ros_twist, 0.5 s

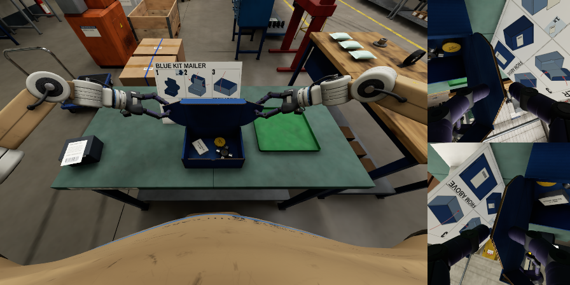R 511 -197 216, 41 68 -61, -91 32 -26, 21, tips 0 -19 146, 0 19 147. L 523 169 216, 37 -73 -58, 93 28 24, 21, tips 0 20 146, 0 -18 147. Base. Head -2 56. Camera 88 -3 614, 55 -2 -84, -4 -100 0

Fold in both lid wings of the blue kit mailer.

right_twist: {linear: {x: -0.002, y: 0.003, z: -0.002}, angular: {x: 0.00, y: 0.00, z: -0.01}}
right_gripper: {position: 0.003}
right_thumb: {thumb_x: 0.000, thumb_y: 0.015, thumb_z: 0.000}
right_index: {index_x: 0.000, index_y: -0.014, index_z: 0.000}
left_twist: {linear: {x: -0.001, y: -0.003, z: -0.002}, angular: {x: -0.01, y: 0.00, z: 0.01}}
left_gripper: {position: 0.005}
left_thumb: {thumb_x: 0.000, thumb_y: -0.012, thumb_z: 0.000}
left_index: {index_x: 0.000, index_y: 0.014, index_z: 0.000}
cmd_vel: {linear: {x: 0.000, y: 0.000}, angular: {z: 0.000}}
head: {pan: 0.00, tilt: 0.00}
